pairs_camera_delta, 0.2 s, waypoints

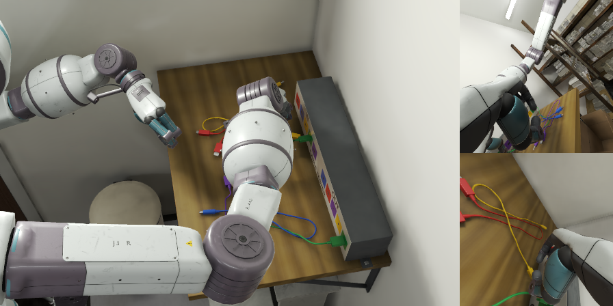R 153 -66 1485, 48 60 65, -1 -73 68, 9, tips 24 37 133, 26 79 136, 9 54 93. L -138 -19 1360, 52 77 37, -39 -17 91, 6, tips 24 -39 133, 26 -77 135, 9 -55 93. Base. Camera 1205, -1 -59 -81

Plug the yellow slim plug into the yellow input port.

R: position x=-2 y=+4 z=+12 rotation rx=+5.6 ry=+10.4 rz=+8.4 grip=+1 thumb thumb_x=+0 thumb_y=+0 thumb_z=+0 index index_x=+0 index_y=+0 index_z=+0 middle middle_x=+0 middle_y=+0 middle_z=+0 | L: position x=+0 y=+0 z=+0 grip=-1 thumb thumb_x=+0 thumb_y=+0 thumb_z=+0 index index_x=+0 index_y=+0 index_z=+1 middle middle_x=+0 middle_y=+0 middle_z=+0 | base forward=+0 left=+0 turn_left=+0.0
